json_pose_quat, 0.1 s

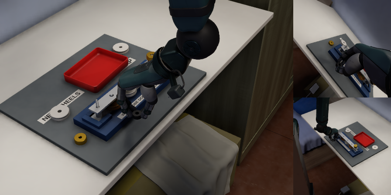R 345 -319 67, 2 -3 -100, 64 -77 4, 14, tips 15 31 124, 24 61 125, 7 60 125. Base. Camera 600 249 639, -34 -68 -65, -88 47 -3
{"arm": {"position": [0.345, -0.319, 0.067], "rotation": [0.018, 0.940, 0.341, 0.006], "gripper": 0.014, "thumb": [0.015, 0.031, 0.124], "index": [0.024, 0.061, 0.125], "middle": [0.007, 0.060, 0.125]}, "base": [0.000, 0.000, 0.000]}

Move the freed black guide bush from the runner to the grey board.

{"arm": {"position": [0.336, -0.311, 0.037], "rotation": [0.018, 0.940, 0.341, 0.005], "gripper": 0.000, "thumb": [0.015, 0.040, 0.122], "index": [0.023, 0.057, 0.124], "middle": [0.006, 0.056, 0.124]}}
